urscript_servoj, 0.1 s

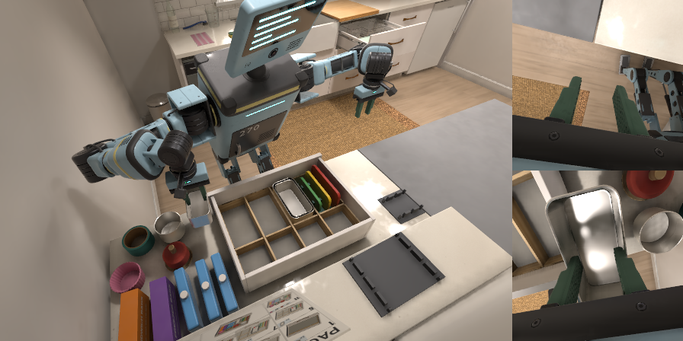R joints 117 84 -68 133 -73 107 66, 325 -370 201, 0 1 -100, -24 -97 -1, 40. L joints 131 91 -83 136 107 -107 39, 299 389 196, 0 0 -100, -14 -99 0, 41. Torso joints 424. Base. Camera 825 -419 802, -60 32 -73, 52 85 -6
servoj([2.0413, 1.4640, -1.1929, 2.3149, -1.2734, 1.8652, 1.1434]) # right
rq_move(161) # right
servoj([2.2950, 1.5832, -1.4466, 2.3676, 1.8749, -1.8628, 0.6856]) # left
rq_move(161) # left
set_torso([0.424])
set_base([0.000, 0.000, 0.0000])

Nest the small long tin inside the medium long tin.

servoj([2.1217, 1.3001, -1.2633, 2.3202, -1.2498, 1.8464, 1.2997]) # right
rq_move(154) # right
servoj([2.2968, 1.5844, -1.4448, 2.3681, 1.8769, -1.8641, 0.6855]) # left
